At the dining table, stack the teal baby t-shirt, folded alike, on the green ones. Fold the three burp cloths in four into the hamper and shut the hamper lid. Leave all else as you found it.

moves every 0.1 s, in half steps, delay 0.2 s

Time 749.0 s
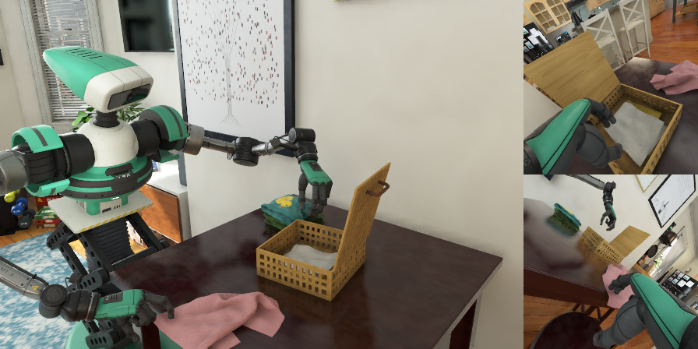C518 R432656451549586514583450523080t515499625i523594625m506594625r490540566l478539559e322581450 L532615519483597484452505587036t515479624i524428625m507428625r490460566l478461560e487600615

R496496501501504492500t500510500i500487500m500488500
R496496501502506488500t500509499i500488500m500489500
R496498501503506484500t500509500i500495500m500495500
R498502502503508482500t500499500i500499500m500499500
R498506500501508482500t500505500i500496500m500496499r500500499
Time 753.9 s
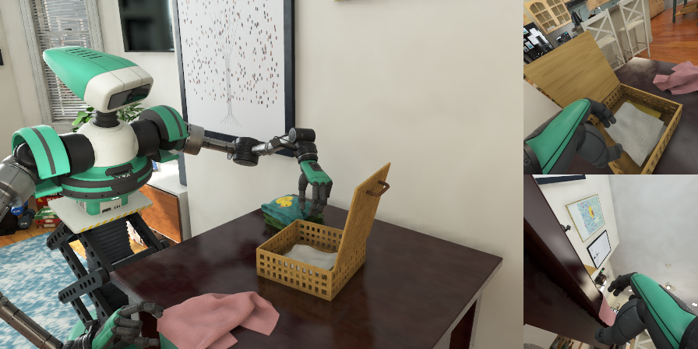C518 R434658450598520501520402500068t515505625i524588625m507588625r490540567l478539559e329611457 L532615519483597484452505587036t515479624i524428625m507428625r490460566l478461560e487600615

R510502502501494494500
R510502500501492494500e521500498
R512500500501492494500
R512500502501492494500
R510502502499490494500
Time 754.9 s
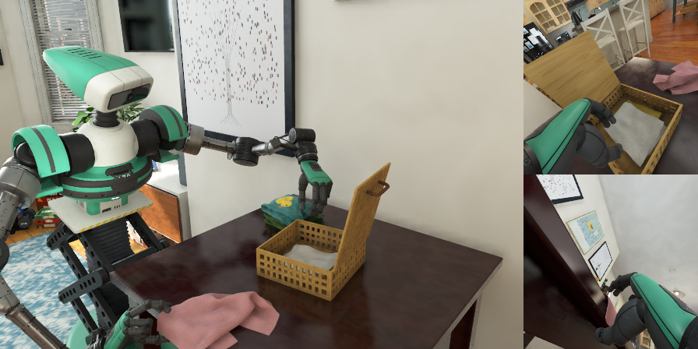C518 R440656452599510513510400501068t515505625i524588625m507588625r490540567l478539559e339615458 L532615519483597484452505587036t515479624i524428625m507428625r490460566l478461560e487600615

R502490500
R498492500
R496492497
R497492495
R495494495
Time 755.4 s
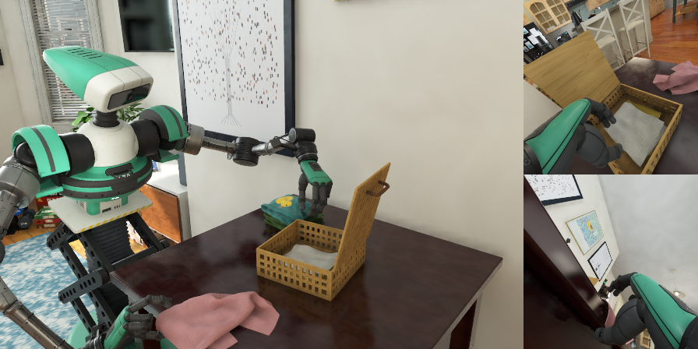C518 R440653452599510513510401501068t515505625i524588625m507588625r490540567l478539559e338614457 L532615519483597484452505587036t515479624i524428625m507428625r490460566l478461560e487600615

R493496495
R491498492
R491498492
R491498492
R493498495500504500500
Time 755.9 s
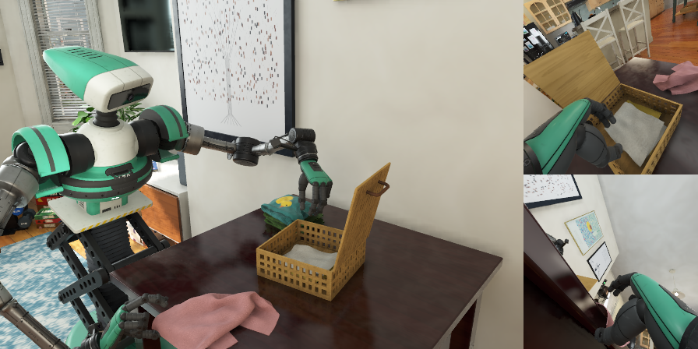C518 R439651450599510513510401501068t515505625i524588625m507588625r490540567l478539559e336612456 L532615519483597484452505587036t515479624i524428625m507428625r490460566l478461560e487600615

R494496497500508502500
R494494497499508504500
R492492497500508502500
R494492497500508502500
R496494497500508502500
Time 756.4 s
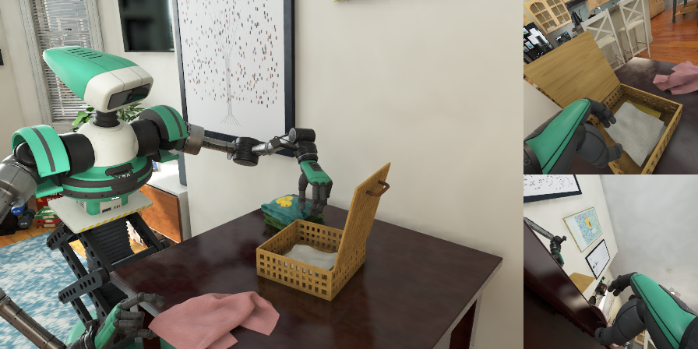C518 R437650448599512508512401501068t515505625i524588625m507588625r490540567l478539559e332610456 L532615519483597484452505587036t515479624i524428625m507428625r490460566l478461560e487600615

R496494499502506502500
R496498499
hold
hold
R500502500
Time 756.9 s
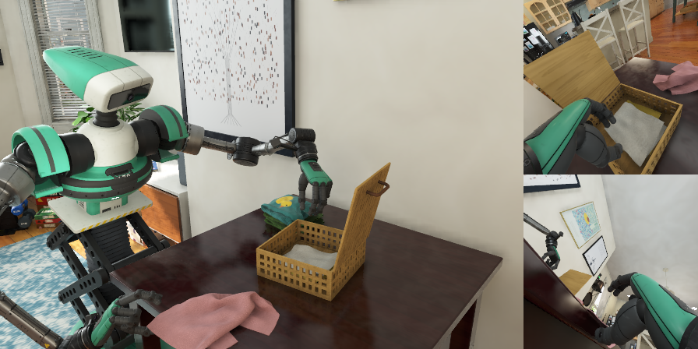C518 R436648448599514503514401500068t515505625i524588625m507588625r490540567l478539559e329608455 L532615519483597484452505587036t515479624i524428625m507428625r490460566l478461560e487600615

Ri500499500m500499500
R500502500500502500500t500501500r500500499
R500504500500504502500t500506500i500496500m500496500r500500498l501500499
R500506500500506502500t500502500m500497500r500500499l501500501
R500504500500506502500t500504500i500496500m500496500
R500504500500506502500t500503500i500496500m500496500r500500501l500500501
R500504500500504502500i500496500m500496500
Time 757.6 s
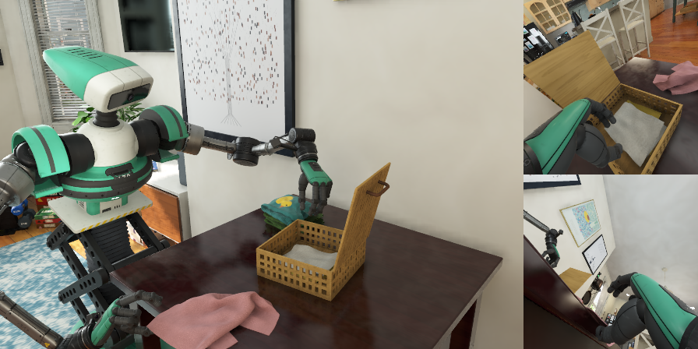C518 R436648448599514501514401500061t515509625i524585625m506585625r490540565l479539559e328608456 L532615519483597484452505587036t515479624i524428625m507428625r490460566l478461560e487600615

R500504502500504502500t500503500i500496500m500496500
R500504502500506502500t500504500i500496500m500496500
R500504502500506502500i500496500m500496500
R500506500500504502500t500504500i500496500m500496500
R500506500500504502500t500504500i500496500m500496500
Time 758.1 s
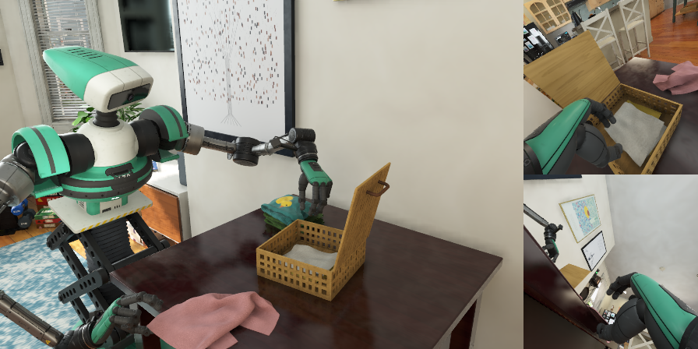C518 R436649448599517496517401499051t515513625i523579625m506579625r490540566l479539560e327608456 L532615519483597484452505587036t515479624i524428625m507428625r490460566l478461560e487600615

R500506502500506502500t500504500i500496500m500496500
R500504502500506502500t500505500i500496500m500496500
R500504502500504502500t500505500i500496500m500496500
R500506502502504502500t500505500i500496500m500496500
R500506502502506502500i500499500m500499500
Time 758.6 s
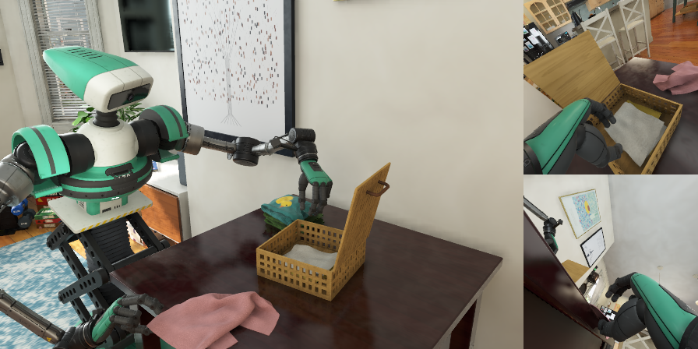C518 R436650448598519491518402499039t515519625i523573625m506573625r490540566l479539560e326608456 L532615519483597484452505587036t515479624i524428625m507428625r490460566l478461560e487600615

R500506500500506502500t500508498i500496499m500496499r500500498l500500499
R498506500500504502500t500503500i500497500m500497500r499500500l500500499
R498504502500504502500t500504500i500496500m500495500l500499500
R500504502500506502500t500502500i500497500m500496500r500500501l500500501e499492496
R500506502500506502500t500504500i500496500m500495500
